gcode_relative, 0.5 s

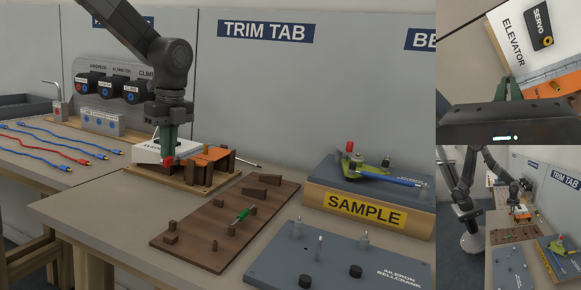R 467 295 85, 0 1 -100, 75 67 0, 8. Base. Camera 570 -485 345, 2 96 -29, 100 0 8

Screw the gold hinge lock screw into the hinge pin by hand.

G91 G1 X-0.1 Y-0.1 Z-0.2 A0.0 B-0.1 C-63.9 S0.0
